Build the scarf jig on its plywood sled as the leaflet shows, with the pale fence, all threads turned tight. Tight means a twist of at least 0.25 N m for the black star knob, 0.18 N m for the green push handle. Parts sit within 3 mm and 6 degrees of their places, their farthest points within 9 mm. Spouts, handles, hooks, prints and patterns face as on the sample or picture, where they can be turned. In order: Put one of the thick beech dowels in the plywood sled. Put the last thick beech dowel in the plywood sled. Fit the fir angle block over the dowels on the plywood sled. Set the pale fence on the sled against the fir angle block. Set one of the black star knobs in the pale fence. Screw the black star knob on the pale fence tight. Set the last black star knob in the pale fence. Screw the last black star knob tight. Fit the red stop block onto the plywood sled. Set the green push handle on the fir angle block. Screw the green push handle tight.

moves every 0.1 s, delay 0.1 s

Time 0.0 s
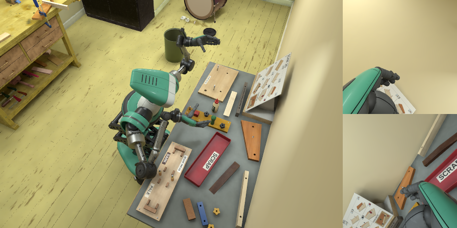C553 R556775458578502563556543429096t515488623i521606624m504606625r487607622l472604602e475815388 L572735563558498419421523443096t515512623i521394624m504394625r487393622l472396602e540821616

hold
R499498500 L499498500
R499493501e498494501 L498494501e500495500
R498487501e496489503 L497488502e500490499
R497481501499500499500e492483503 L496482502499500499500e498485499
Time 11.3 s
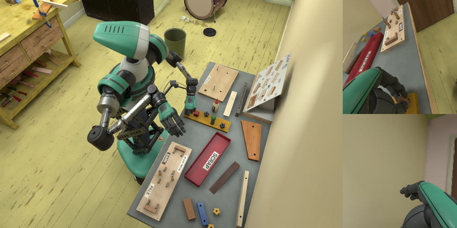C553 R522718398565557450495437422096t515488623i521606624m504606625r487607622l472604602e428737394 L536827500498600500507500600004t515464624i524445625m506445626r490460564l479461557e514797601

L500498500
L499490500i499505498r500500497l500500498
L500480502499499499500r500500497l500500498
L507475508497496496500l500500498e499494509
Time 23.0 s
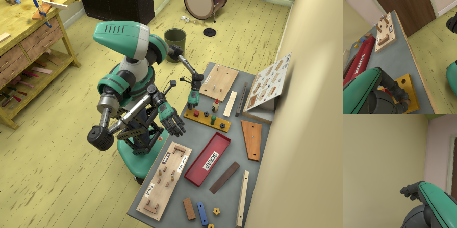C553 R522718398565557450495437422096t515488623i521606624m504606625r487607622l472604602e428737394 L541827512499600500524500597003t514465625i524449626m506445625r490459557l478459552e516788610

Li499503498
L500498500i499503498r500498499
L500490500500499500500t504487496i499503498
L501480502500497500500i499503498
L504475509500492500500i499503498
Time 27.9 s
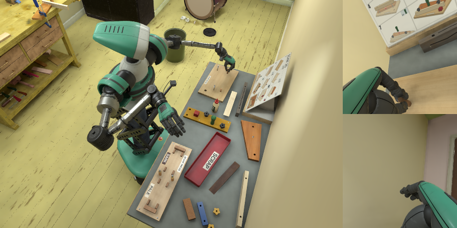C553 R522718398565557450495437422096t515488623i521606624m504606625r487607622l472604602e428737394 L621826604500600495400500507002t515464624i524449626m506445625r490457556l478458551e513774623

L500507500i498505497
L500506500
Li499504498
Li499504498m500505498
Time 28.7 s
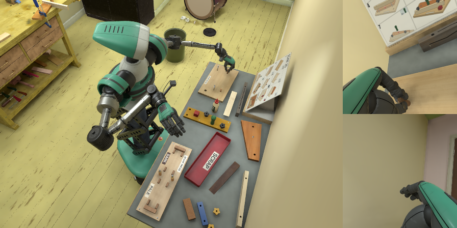C553 R522718398565557450495437422096t515488623i521606624m504606625r487607622l472604602e428737394 L620827604500600495400501507002t514464624i523449626m505446625r490457556l478458551e513774623

L500509500
L500510500
hold
hold
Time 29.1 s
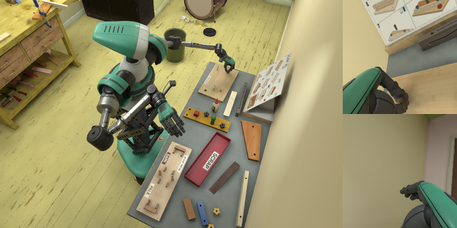C553 R522718398565557450495437422096t515488623i521606624m504606625r487607622l472604602e428737394 L621829604501600495400501507002t514464624i523449626m505446625r490457556l478458551e513775622

hold
L499503500t502492498i499502499m500502499
L500500500500500500500t500499500i500499500m500501500
L500500500t500501500m500499500
Lt500501500i500498501m500498500
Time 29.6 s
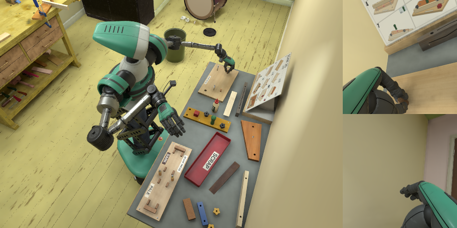C553 R522718398565557450495437422096t515488623i521606624m504606625r487607622l472604602e428737394 L621828604500600495400501507003t514465624i523449626m505446625r490457556l478458551e513775622

Lt500501499i500496501m500497500
L500499500t501502499m500496500
L500495501t501508499i500489499m500490500r500502504l500501501
L500490501t501508500i500481499m501490500r500501503l501502505e500493504
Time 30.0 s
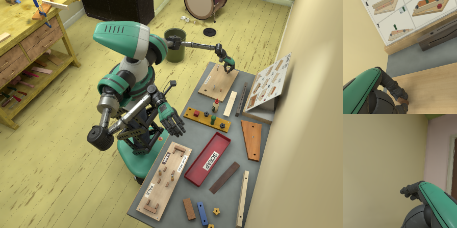C553 R522718398565557450495437422096t515488623i521606624m504606625r487607622l472604602e428737394 L621828604501600495400501507007t514467624i523448626m505444625r490457556l478458551e513775622

L500485500t500505501i500484498m501493501r500502507l500501504
L500481499t500500501i501493500r500501504l500501503
L500476500500501499500i501501500r500500503l500500502
L500473497499501498500r500500502
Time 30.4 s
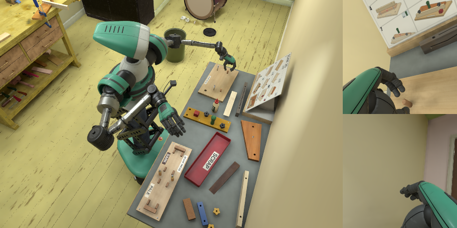C553 R522718398565557450495437422096t515488623i521606624m504606625r487607622l472604602e428737394 L621823604501600495400501507028t515475624i523431625m506433625r490459562l478460555e513772624

L501472484499501496500r500500502l501500502
L502473470499501496500r500500502
L503479458498501496500r500500502l500500502
L504485451498501496500r500501501
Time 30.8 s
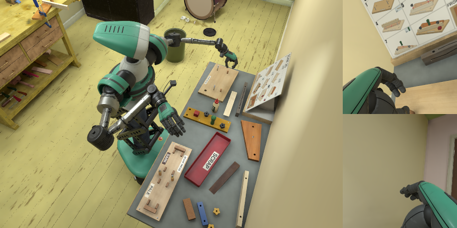C553 R522718398565557450495437422096t515488623i521606624m504606625r487607622l472604602e428737394 L621813600505600494400505508025t515473625i524433625m506433626r490459564l479460557e513770625

L504489448498501495500r500501501
L504489449498502495500
L503489449498502496500l501501501
L503488449498501496500
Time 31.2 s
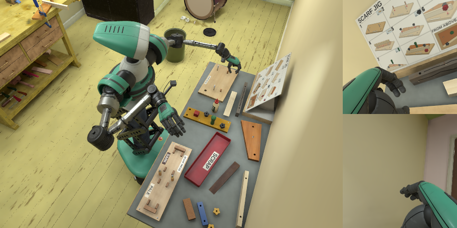C553 R522718398565557450495437422096t515488623i521606624m504606625r487607622l472604602e428737394 L623806577512599491401512510025t515473625i524433625m506433626r490460566l478460559e518771621

L504489449498501495500
L504489449498501495500
L504489449498501495500
L504489449498502496500
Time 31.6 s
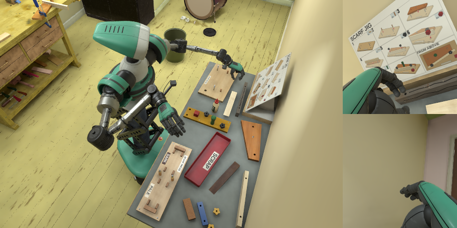C553 R522718398565557450495437422096t515488623i521606624m504606625r487607622l472604602e428737394 L625801555518598489402519511025t515473625i524433625m506433626r490460566l479461560e525776612

L504489449498502496500
L504489449498501495500
L503489449498501495500
L503489450499501495500
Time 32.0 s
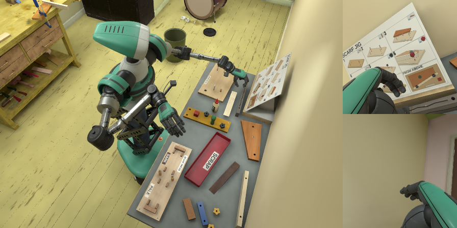C553 R522718398565557450495437422096t515488623i521606624m504606625r487607622l472604602e428737394 L628797533524596486404525512025t515473625i524433625m506433626r490460566l479461560e533781598

L504489450499501495500
L504489449498501496500
L504489449498502496500
L504489450498502495500
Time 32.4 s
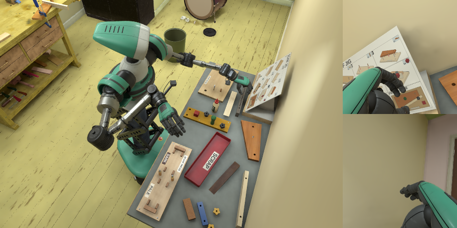C553 R522718398565557450495437422096t515488623i521606624m504606625r487607622l472604602e428737394 L630792512529594484406531513025t515473625i524433625m506433626r490460566l479461560e538783582

L503489453498501495500
L503490457498501496500
L502492467499501497500
L501495478
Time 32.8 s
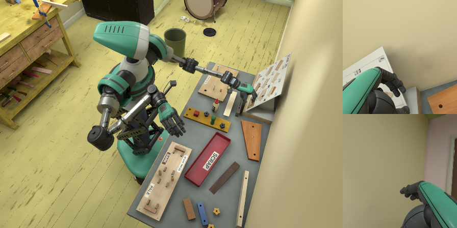C553 R522718398565557450495437422096t515488623i521606624m504606625r487607622l472604602e428737394 L631788494534592482408537515025t515473625i524433625m506433626r490460566l479461560e542782567

L500497489
L500499497499500499500
hold
hold
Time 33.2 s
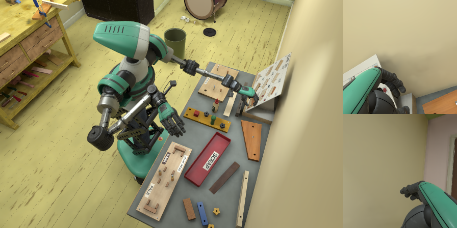C553 R522718398565557450495437422096t515488623i521606624m504606625r487607622l472604602e428737394 L632786485536591481409539515025t515473625i524433625m506433626r490460566l479461560e543781562

hold
hold
B502497501
B508489503
B517477505
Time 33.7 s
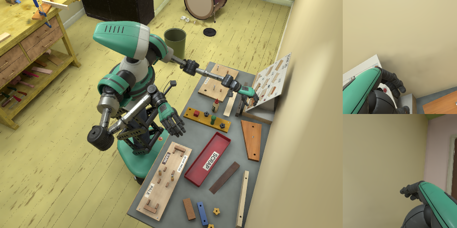C553 R522718398565557450496437422096t515488623i521606624m504606625r487607622l472604602e428737394 L632786485536591480409540515025t515473625i524433625m506433626r490460566l479461560e542781562

B526466508
B532458509
B536454510
B535454510
